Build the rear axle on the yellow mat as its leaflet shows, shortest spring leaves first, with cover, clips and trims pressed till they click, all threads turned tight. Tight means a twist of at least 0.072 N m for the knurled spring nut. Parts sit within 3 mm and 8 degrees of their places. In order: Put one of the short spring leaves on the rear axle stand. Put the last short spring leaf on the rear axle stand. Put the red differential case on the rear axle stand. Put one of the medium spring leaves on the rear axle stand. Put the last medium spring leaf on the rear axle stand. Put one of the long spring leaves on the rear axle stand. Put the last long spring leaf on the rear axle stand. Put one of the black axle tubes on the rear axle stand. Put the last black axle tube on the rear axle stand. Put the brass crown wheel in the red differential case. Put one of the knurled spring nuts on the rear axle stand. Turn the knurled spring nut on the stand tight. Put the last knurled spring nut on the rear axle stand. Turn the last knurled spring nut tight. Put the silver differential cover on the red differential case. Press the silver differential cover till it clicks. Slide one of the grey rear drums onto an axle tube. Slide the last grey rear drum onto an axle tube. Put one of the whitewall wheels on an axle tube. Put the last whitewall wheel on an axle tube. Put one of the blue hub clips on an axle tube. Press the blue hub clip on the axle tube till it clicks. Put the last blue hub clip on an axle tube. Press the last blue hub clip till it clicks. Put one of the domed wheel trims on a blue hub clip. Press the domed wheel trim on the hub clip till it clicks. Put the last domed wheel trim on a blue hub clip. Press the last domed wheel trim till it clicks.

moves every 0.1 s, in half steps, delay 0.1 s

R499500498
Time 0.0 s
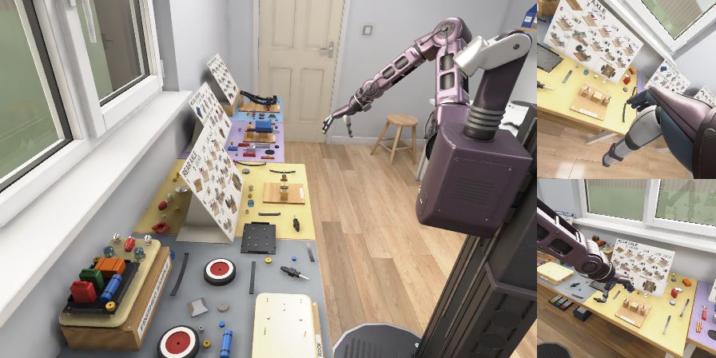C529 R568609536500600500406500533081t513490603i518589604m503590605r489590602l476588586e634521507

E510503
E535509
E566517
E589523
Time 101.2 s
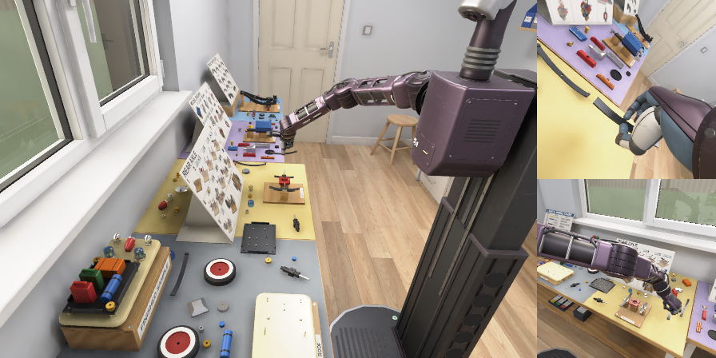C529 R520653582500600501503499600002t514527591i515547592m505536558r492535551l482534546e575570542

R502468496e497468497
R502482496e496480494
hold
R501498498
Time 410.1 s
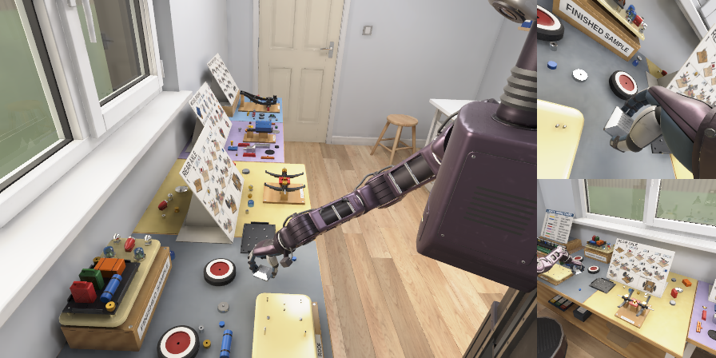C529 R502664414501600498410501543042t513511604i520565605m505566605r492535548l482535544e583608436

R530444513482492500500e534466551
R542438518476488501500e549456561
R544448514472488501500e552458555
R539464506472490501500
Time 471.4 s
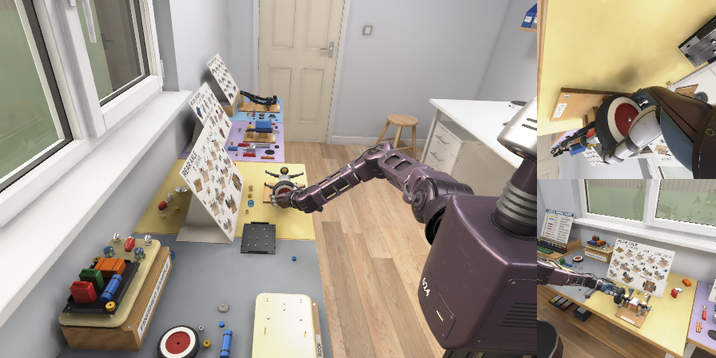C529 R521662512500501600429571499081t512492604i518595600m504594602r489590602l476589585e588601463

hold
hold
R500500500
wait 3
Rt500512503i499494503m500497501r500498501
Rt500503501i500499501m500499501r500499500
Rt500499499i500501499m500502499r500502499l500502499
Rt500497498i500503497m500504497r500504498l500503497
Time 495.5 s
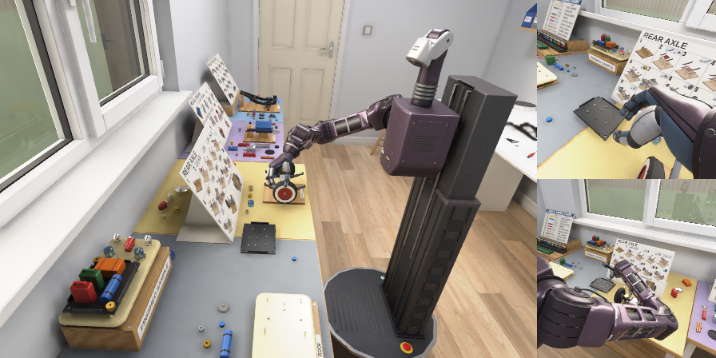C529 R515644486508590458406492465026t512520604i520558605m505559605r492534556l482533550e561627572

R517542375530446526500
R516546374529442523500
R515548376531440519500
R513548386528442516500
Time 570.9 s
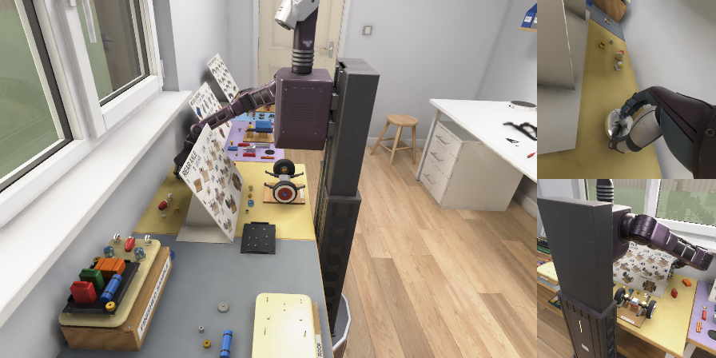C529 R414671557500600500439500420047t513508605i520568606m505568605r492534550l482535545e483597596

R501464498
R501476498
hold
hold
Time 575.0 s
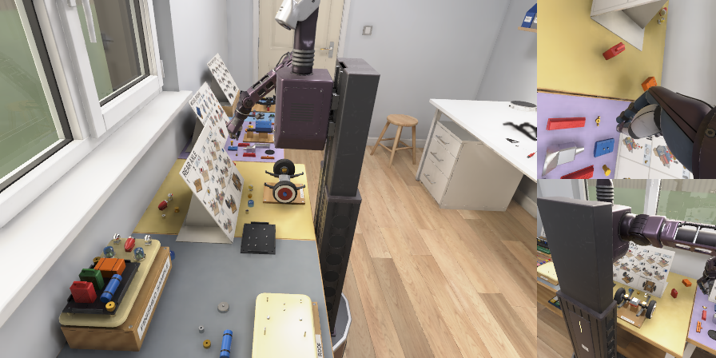C529 R465651617500586551435539435006t512525607i520553608m504534595r492534553l483533548e529562615

Rt501471496i494527496m501504475
Ri495515496r500500502l500500501
Rm501503496l500500501
Ri499503499
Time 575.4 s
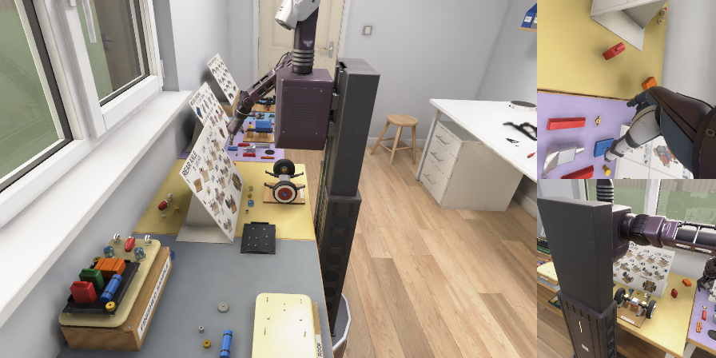C529 R465651617500586551435539435057t513491604i513587605m505535564r492534555l482533549e529562615

R492500499t500508501i500495501m500501499
R467502502499500502500t500510501i500495501
R438506505497500507500t500507501i500493501
R407514505495504511500t500504500i500495500
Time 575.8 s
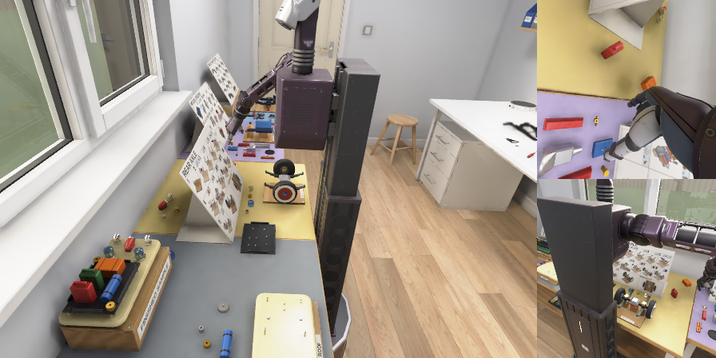C529 R460652617499586551434538435049t513498605i513583605m505537562r492534556l482533550e525565615

R386522503498508516500t500503501i500495501m500500499r500500499
R377530500499512523500t499500500i500499500
R376536497501518529500t500502500i500497500
R380544492503526534500t500506500i500494500m500500498r500500498l500501498
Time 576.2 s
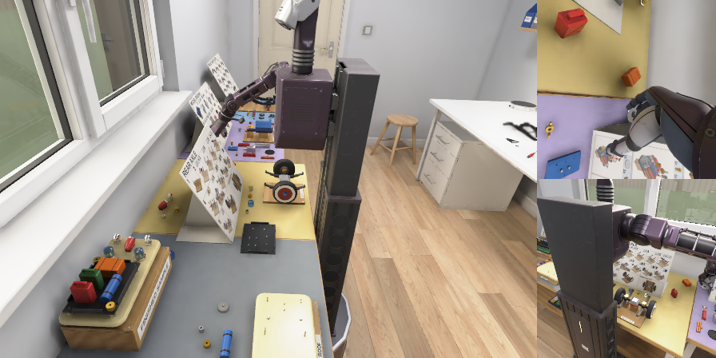C529 R436657618491587549426527439045t513500605i513578606m505537562r492534555l482533550e510579613

R393546487506528537500m500500497r500500497l500500498
R417542481511526537500t500498500i500502500m500500501r500500501l500500501
R447532483517524533500
R477522488525520530500r500500502
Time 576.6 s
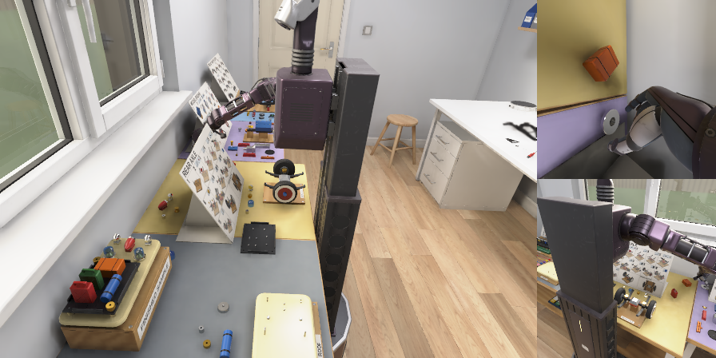C529 R415666616481581556411510456040t513504605i513575606m505537561r492534554l482533549e501595606

R497514497530518527500t500498499r500500501
R511508500530514523500
R514504502524510516500
R509500499513504510500
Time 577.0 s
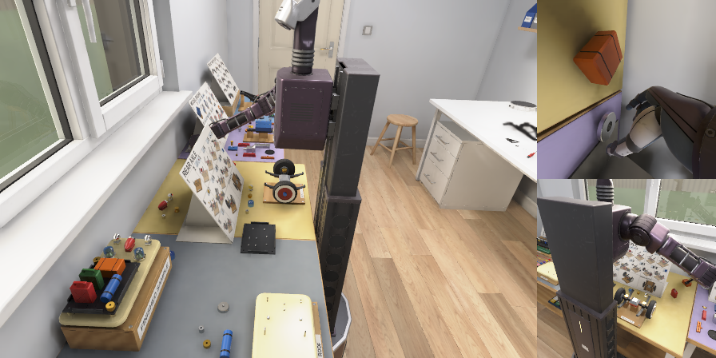C529 R415669616476565572405502468044t513501604i513578606m505537562r492534555l482533550e505606601

R503500499
hold
hold
hold
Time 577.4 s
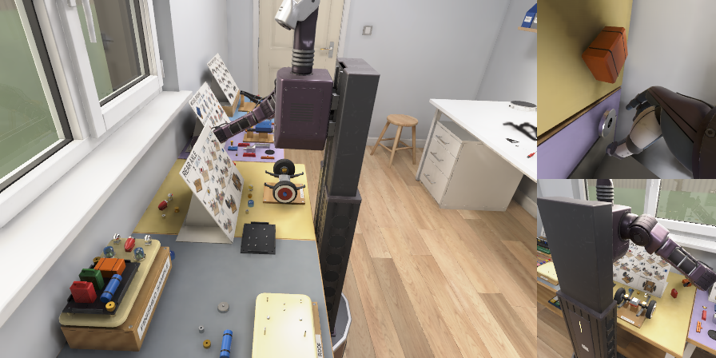C529 R415669617475562575405500469044t513500604i513578606m505537562r492534555l482533550e506607600

R496512500
R492522503
R490524504
R493520508
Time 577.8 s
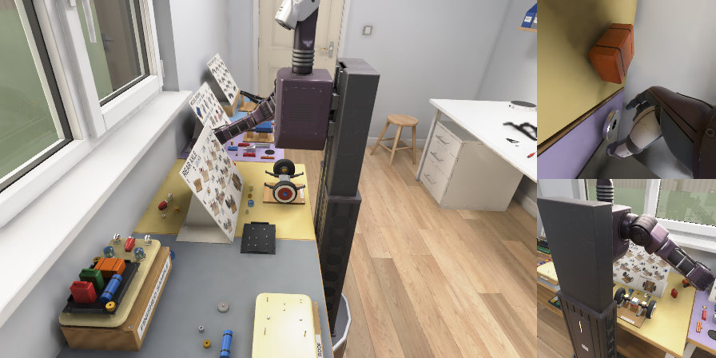C529 R414672618475561575405500469044t513500604i513578606m505537562r492534555l482533550e504610598

R494516510
R495512511
R495510511
R496508509
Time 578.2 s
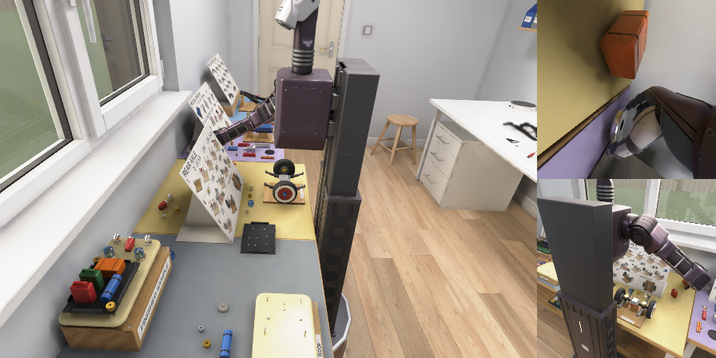C529 R413676620475562575405500469044t513500604i513578606m505537562r492534555l482533550e502612596

R498504506
hold
hold
Rt500507500i500496499
Rt500513500i500490499
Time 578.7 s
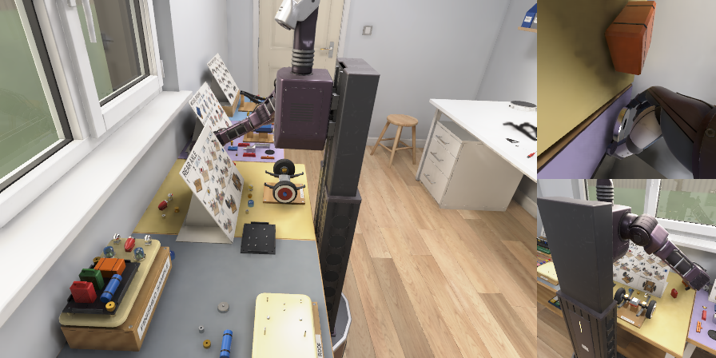C529 R412676621475562575405500469043t513501604i513577606m505537562r492534555l482533550e502612595

Rt500513500i500489500
Rt500502500i500497500
Rt500504500i500494500m500500499r500500498l500500498
Rt500506500i500492500m500500497
Rt500508500r500500497l501500498
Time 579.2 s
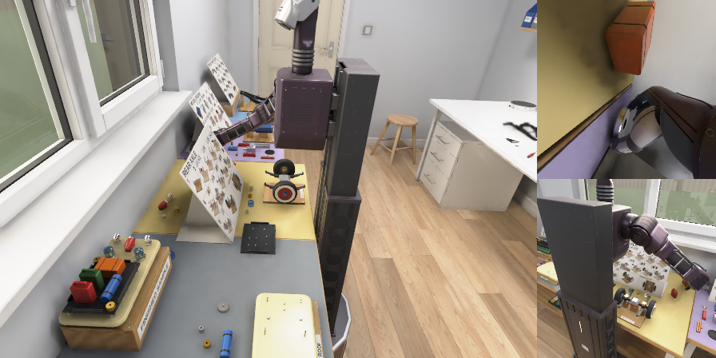C529 R412676621475562575405500469032t513509604i513570605m505537562r492534555l482533549e502612595

Ri501492500m500500497l501500498
Rt501509499m500500497r500500498
Rt501508499r500500498l500500498
Rm500500497r500500498l500500498
hold
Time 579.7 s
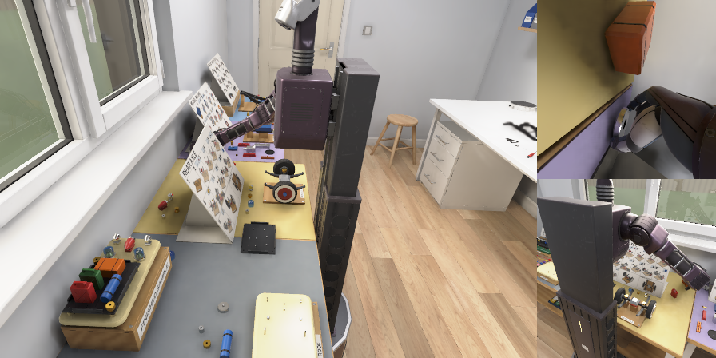C529 R412676621475562575405500469031t513510604i513569606m505537556r492534551l482533546e502612595

Rm500500498r500501498l500501498
R500498500
R498498499
hold
Ri500492499r500501499l500501499
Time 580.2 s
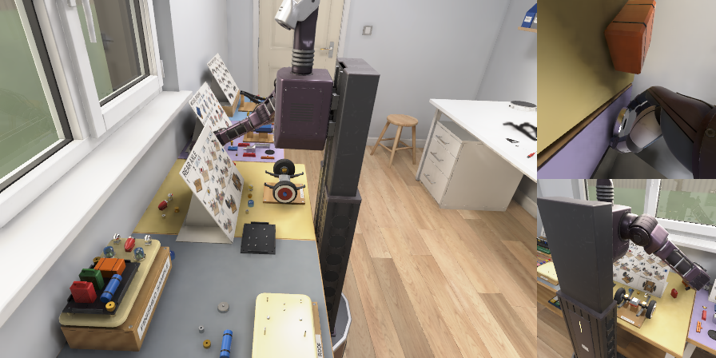C529 R412676621475562575405500469031t513509604i513569606m505537555r492534549l482534544e502612595

hold
hold
R502484494
R505470489
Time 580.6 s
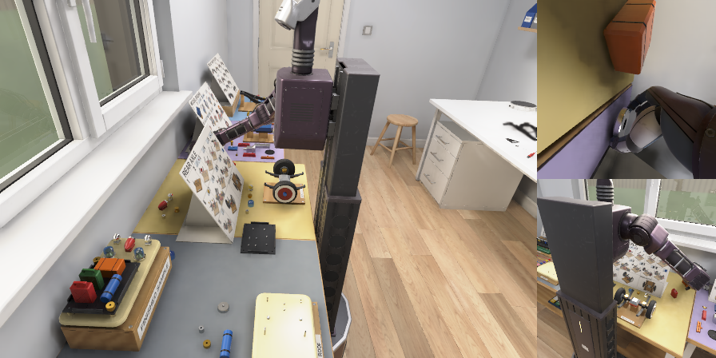C529 R412676621475562575405500469031t513509604i513569605m505537555r492535548l482535543e502612596

R506464485
R506464485
R505466487
R505470489
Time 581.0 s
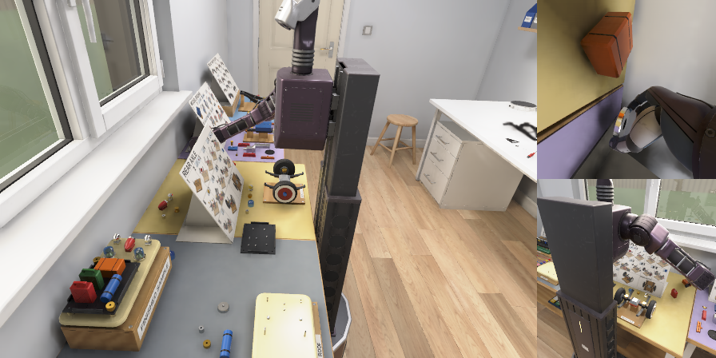C529 R413669619475561575405500469031t513509604i513569605m505537555r492535548l482535543e504607600

R503482493
R502492496
hold
hold
R521490491494506510500
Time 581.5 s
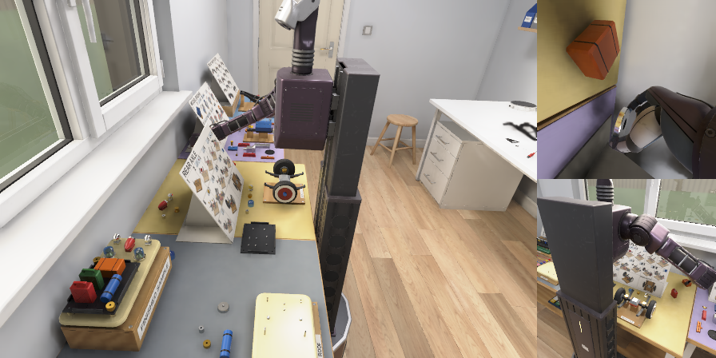C529 R414666618475562575405500469031t513509604i513569605m505537555r492535548l482535543e505606601

R544478481486512523500e547490517
R566470471477516534500
R578466463467518543500
R580468457461520547500t499508500
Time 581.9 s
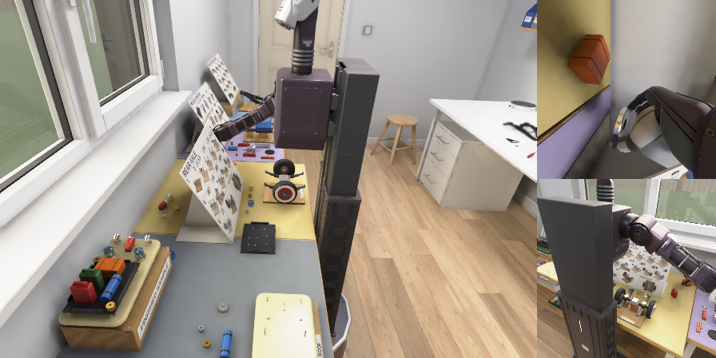C529 R424662613470566569405479479031t513509604i513569605m505537555r492535548l482535543e518604605

R575472455457520547500
R566480455453520546500
R557486461452520543500
R547492465449520540500e549512485
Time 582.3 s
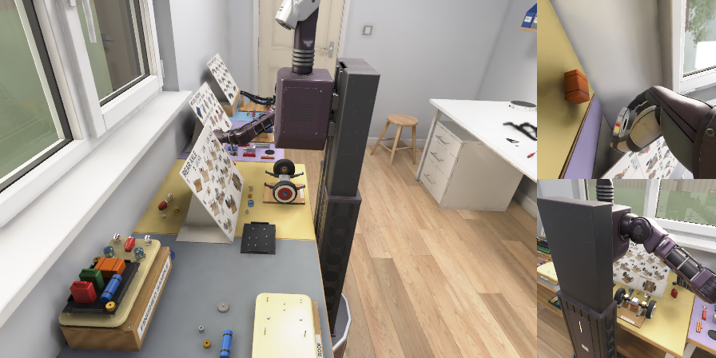C529 R438657604456573552416446504031t512509605i513569605m505537555r492535548l482535543e533604604

R538496470448520537500e544516483
R527500476447522535500e540524477
R521502480446522532500
R515504485443522529500
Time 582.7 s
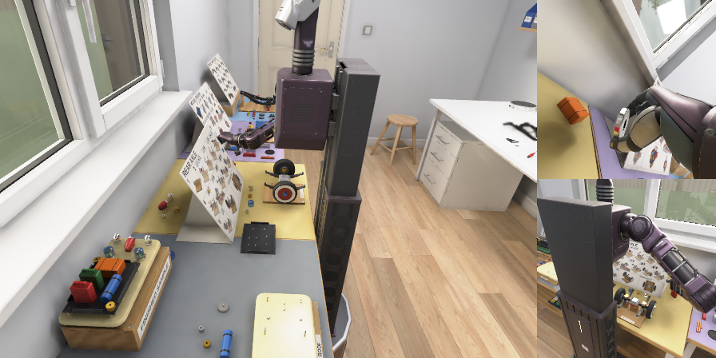C529 R445656597442575531436434540031t512509605i513569605m505537555r492535548l482535543e541608600

R508508490442520526500
R500510496441520523500e515520478
R494514500440520521500e509518482
R485518505439518518500e502516486
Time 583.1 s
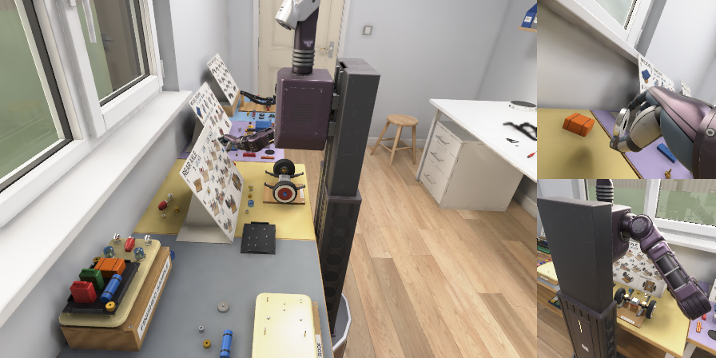C529 R446658595431572508456449574031t512509605i513569605m505537555r492535548l482535543e545612595

R479522509438514516500
R473524513441510513500
R471526514444508510500
R474524511457504506500e487518488
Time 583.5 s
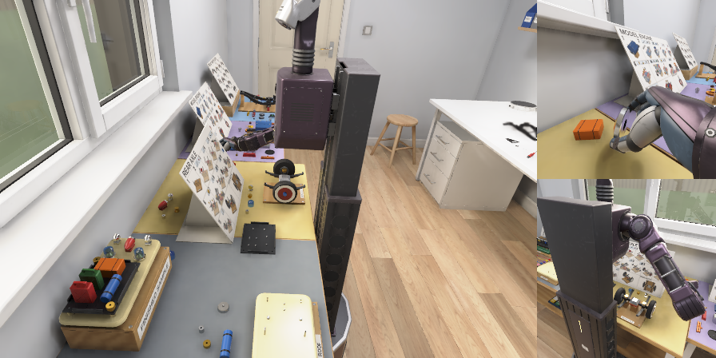C529 R441662597423562485468483593031t512509605i513569605m505537555r492535548l482535543e543616593

R479522509471500503500e492522482
R490524504487500501500e497526475
R498528499496500500500t502508499
R499526497
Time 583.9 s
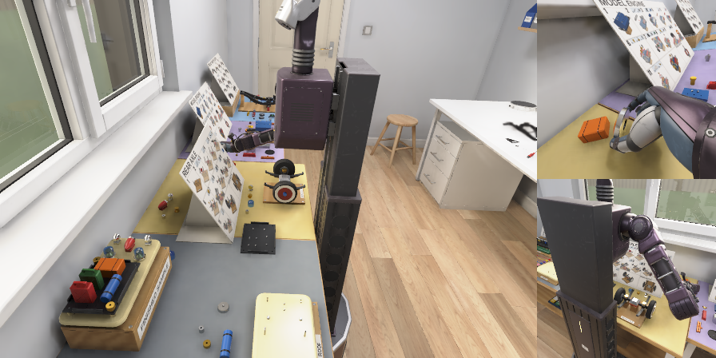C529 R438668598421556474469500595031t512509605i513569605m505537555r492535548l482535543e542621588

R499522497
R501512498
hold
hold
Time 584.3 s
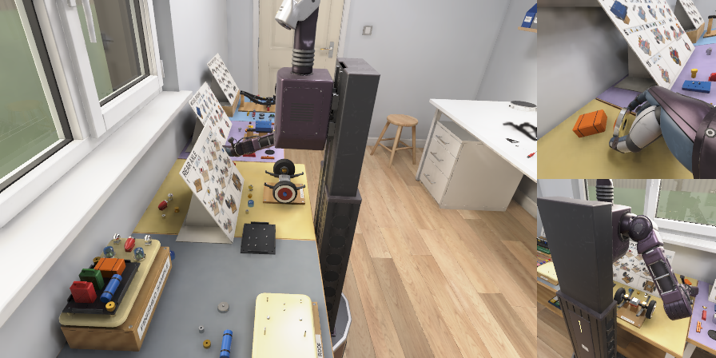C529 R438671598421556474469500595031t513509604i512569605m505537555r492535548l482535543e542623586

hold
R498502499
R500506500
R500508500501500498500t499508500
R504506502503500493500
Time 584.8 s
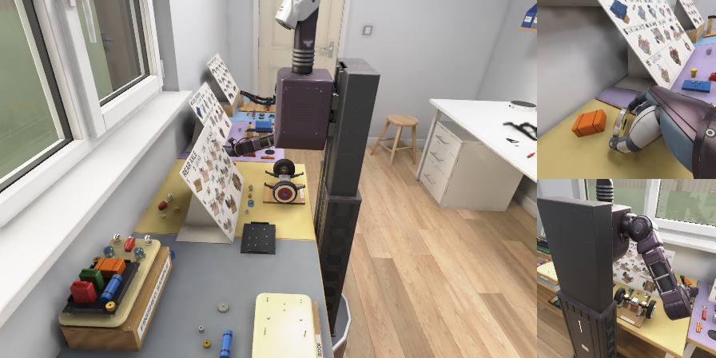C529 R438672598421556474469500595031t513509604i512569605m505537555r492535548l482535543e542623585

R506502502505500487500
R508502501507500483500
R508504501505500483500
R508504501505500483500
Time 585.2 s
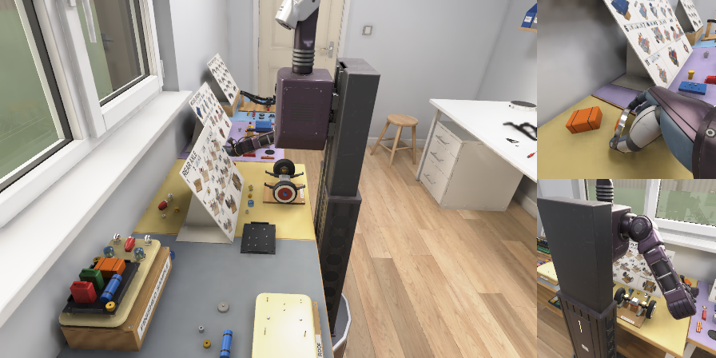C529 R440673599427564476469500595031t512509605i513569605m505537555r492535548l482535543e540619590

R506504500505500483500
R506506500507500483500
R506506500506500485500e485482522
R504508500505500483500
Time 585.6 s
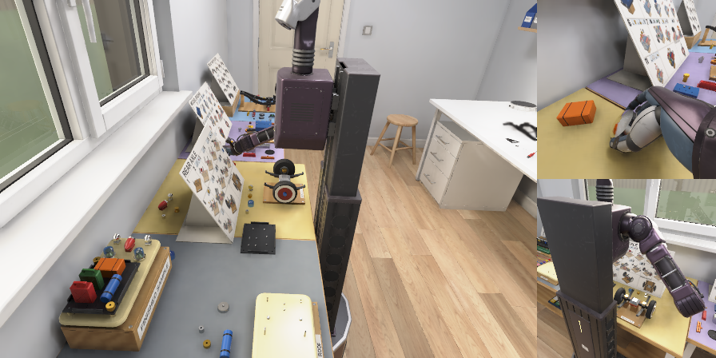C529 R442675599435573479469500595031t513509605i513569605m505537554r492535548l482535543e538615595

R502508501505500483500
R502508501505500483500
R500506500507500483500t500508499i500492500
R501504498505500487500t501507499i501493500
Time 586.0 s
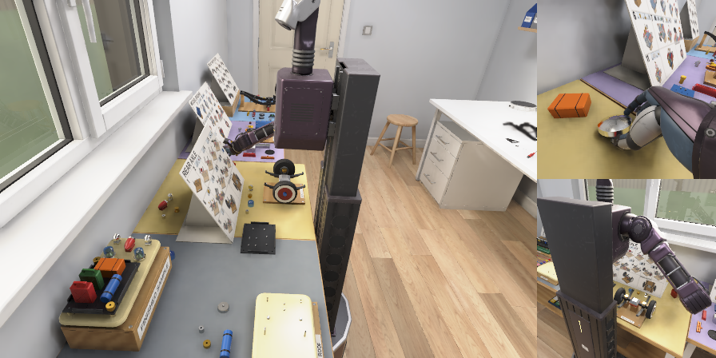C529 R443677600444581482469500595021t512516604i513562605m505537554r492535548l482535543e534613598

hold
Rt499503500i500499500r499500501l500500501
Rt498500500i499502500m500500501l500499502
Rt498499500i499503500m500500502l500500501
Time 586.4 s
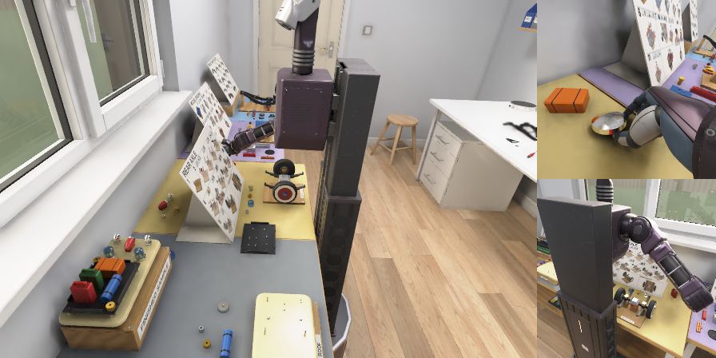C529 R443677600448584483469500595014t514520604i514557605m505537554r492535549l482535544e533613598

Rt498497500i499505500m500500503r500500502l500500501
Rt498490501i499512501m500500504r501498503l500500501
Rt498483501i499518501m500500505r500499502l501498503
Rt499482501i500518501m500500505r500500502l501498503
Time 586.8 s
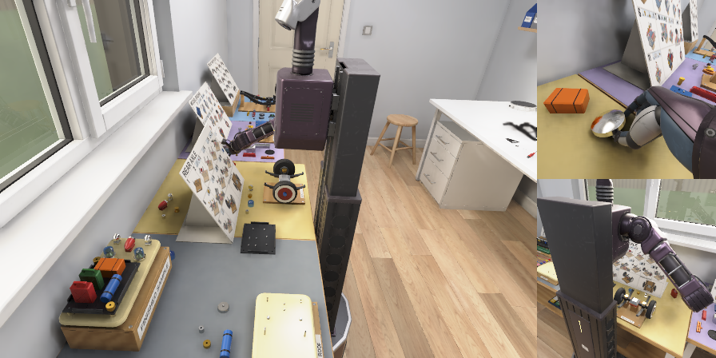C529 R443677600448584483469500595021t514516604i513563605m505537558r492534551l482534546e533613598

Rt499484499i500515499r500500502
Rt498488499i500509499
Rt497491498i500504499r500500502l500500502
Ri500504499r500500502
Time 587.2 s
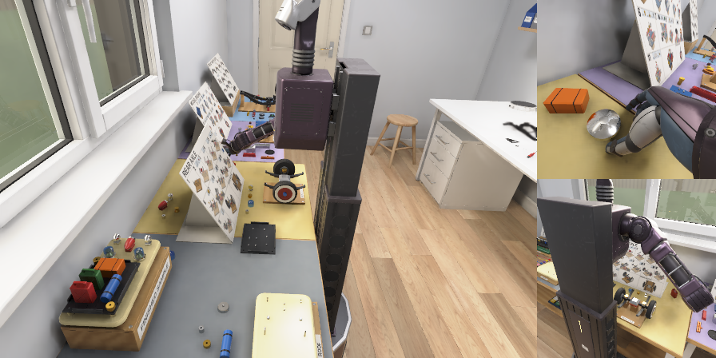C529 R443677600448584483469500595046t514498604i513577606m505537562r492534553l482532548e533613598

R500490500
R504476502t498499500
R508462501501498498500t500503501i499500500
R512456503t501505501i500498500
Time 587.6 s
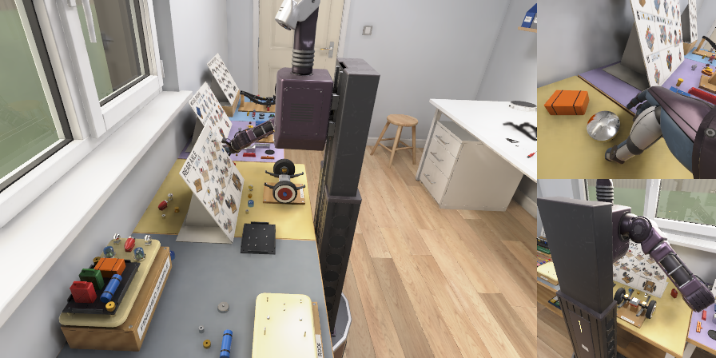C529 R444674600448584483469500595051t511495603i513581605m505537562r492534555l482533550e534609601

R510458502i500498501e505458526
R508464501e502462522
R504476500
Rt500501500i500499500
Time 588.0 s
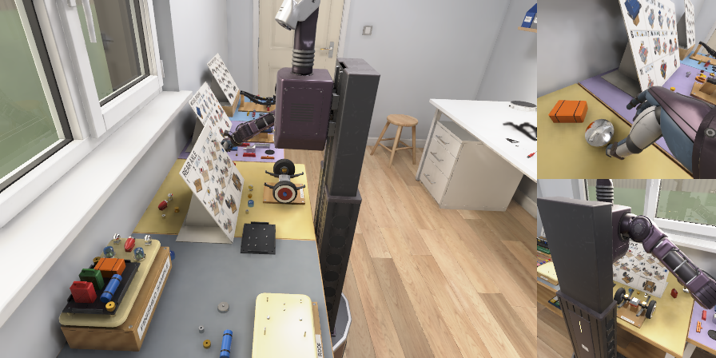C529 R446666601449584483469500595046t513500604i513579606m505537562r492534555l482533550e535602605

hold
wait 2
Ri500501500m500500501
Rt500497500i502504500m500501511
Rt500493500i505508500m499514531
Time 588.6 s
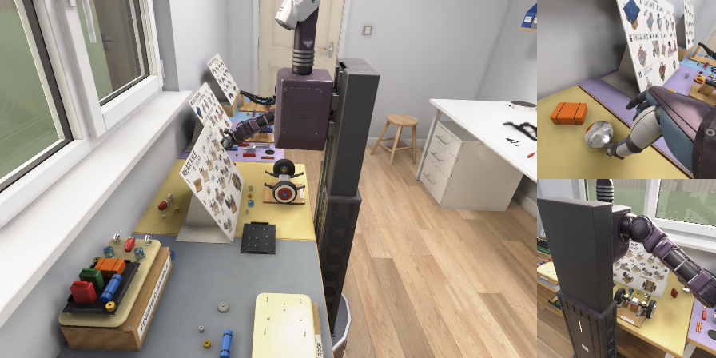C529 R446665601449584483469500595045t513500604i513579606m505536565r492534555l482533550e535602605

Rt500491499i506509499m499534539
Rt500492499i505507499m500545530
Rm501537512
Rm501524502
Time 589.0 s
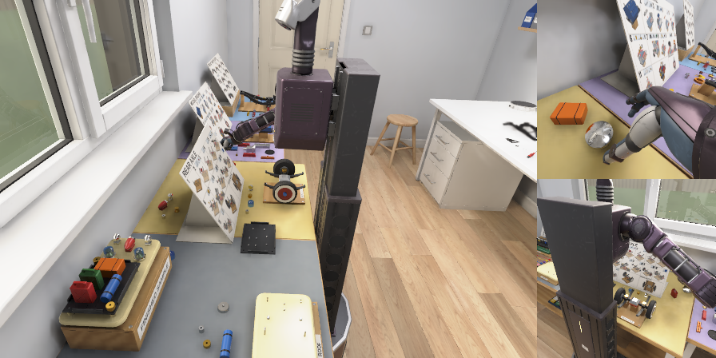C529 R446665601449584483469500595081t512490603i519589604m504578606r492534555l482533550e535602605

hold
Rt500501501i500499501m501501500
R493494497504496495500t500512501i500492501m500489500
R481486499511488489500i500493501m500489500
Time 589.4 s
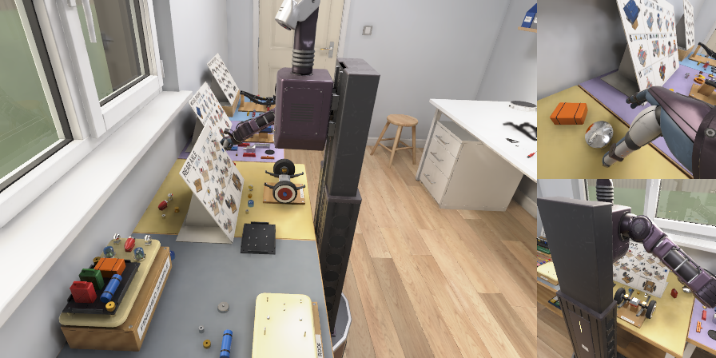C529 R445665601450585483468499595081t512491604i520586605m505585605r492534555l482533550e534601605

R473482498518478482500t500504502i500497501m500501500
R473480498524468473500t500503501m500502500r500500499l500500499
R478482495526462467500t500499499i501498499m500498500r500500501l500501500
R486486497527458466500t500500499i500496499m500496500l500500501
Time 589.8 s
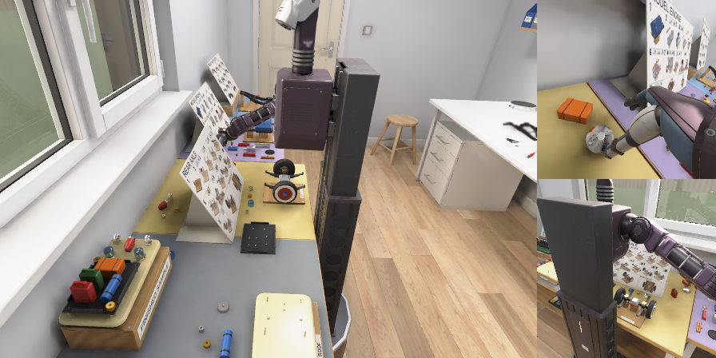C529 R441661601469594489448492585070t512499606i520581607m505581606r492534555l482533549e526597608

R493494497523458464500t500499499i500500499m500496500r500500501l500500501
R495502496518460466500t500501499i500500499
R495506496514466471500t500501500i500501500
R494508498508476480500t500506501i500497500m500497500r500500498l501500498
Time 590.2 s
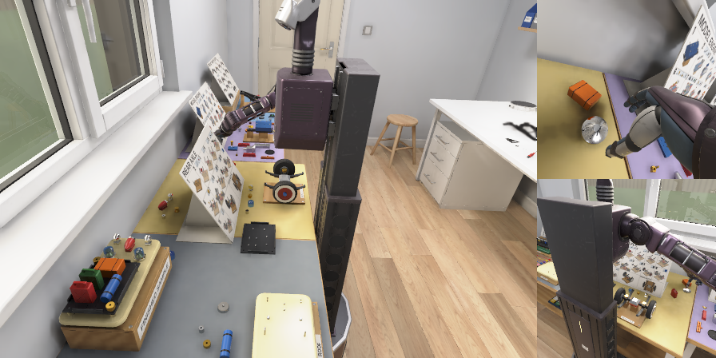C529 R440662601494600498425497566066t513500605i520579606m505578606r492534556l482533550e520594610

R497506497505486487500t500502500i500499500m500499500r500500499l501500500
Rt500506500i500498500m500497499r500500498l500500498
R499500497t500499500i500501500m500500499r500500501l500500501
Rt500498500i500500499m500502500
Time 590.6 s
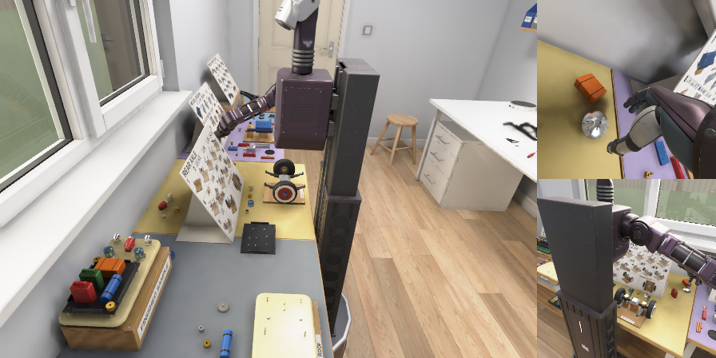C529 R440662601500600500421500561059t513504605i520577606m505575605r492534554l482533549e519595609

Rt500497499
R494512489
R486530477
R482542471
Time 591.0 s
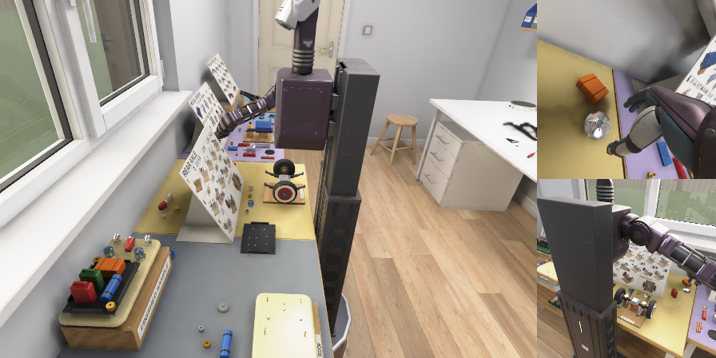C529 R439666598500600500421500561063t513501604i520577605m505578605r492534556l482533550e517599607

R484546476i500500501
R491544485
R497540492
R499528497
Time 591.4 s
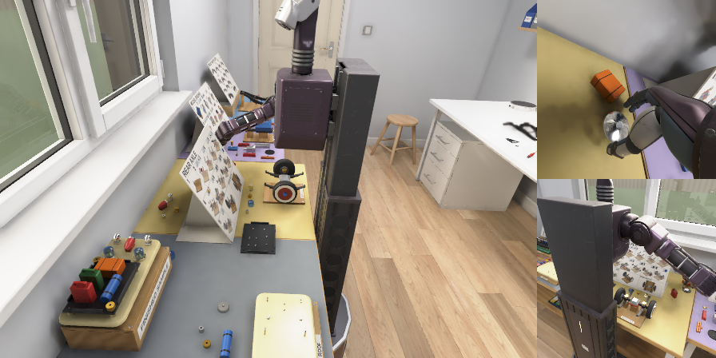C529 R436675595500600500421500561064t513501604i520577606m505578605r492534556l482533550e515607602

R501512498
hold
Rt500502500m500499500
Rt500507500i500497499m500495500
hold
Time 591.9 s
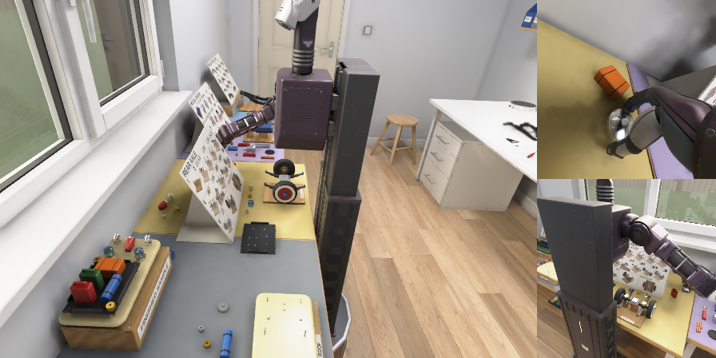C529 R436677595500600500421500561063t513502604i520577606m505578605r492534556l482533550e515608602

Rt500506500i500496500m500495500
Rt500506500i500494500m500495500
Ri500494500m500495500
Rt500505500i500495500m500495500
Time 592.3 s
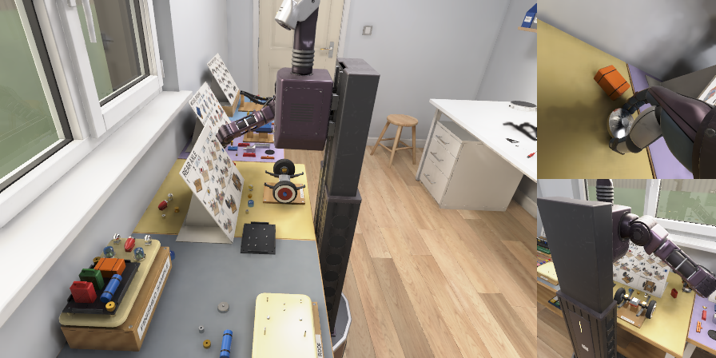C529 R436677595500600500421500561049t513510604i520571605m505572605r492534556l482533550e515608602

Rt500499500i500501500m500498500
Rt500504500i500498500r500500499l500500499
Rt500508500i500497500m500498500r500500497l500500498
Ri500496500
Ri500496500m500497500l501500498
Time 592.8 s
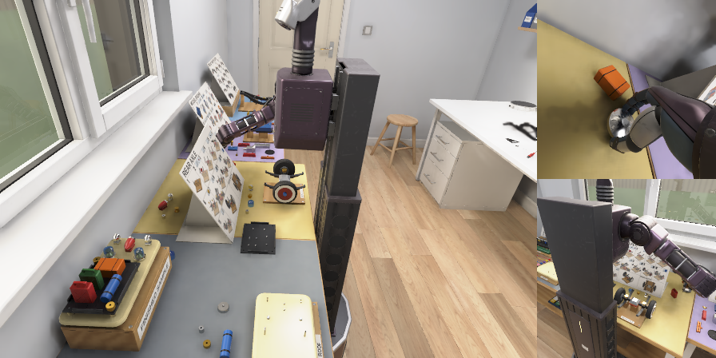C529 R436677595500600500421500561047t512511604i520570605m505571605r492534554l482533549e515608602

Rm500496499r500500498l501500498
Rr500500498
Rt501507499r500500498l500500498
hold
R501496498
R501490498r500501498l500501499
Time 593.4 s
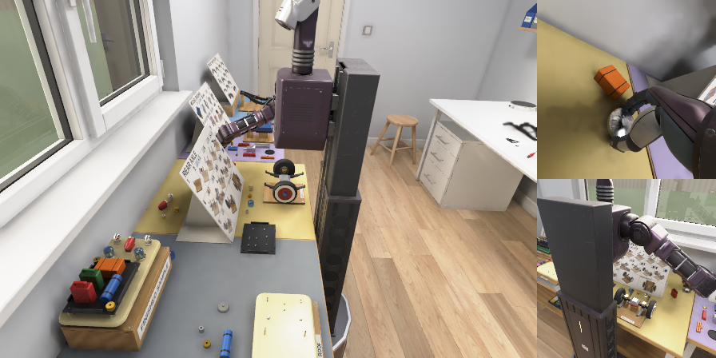C529 R436676595500600500421500561047t513511604i520570605m505570605r492534551l482533546e515608602

R498484499
R499480497
R501474498
R501470498
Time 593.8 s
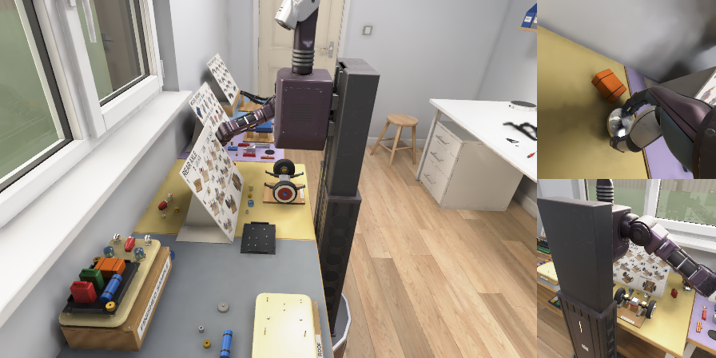C529 R436672595500600500421500561047t513511604i520570605m505570605r492535549l482534545e516606603

R500466500
R499464497e498472514
R501472498
R501486498
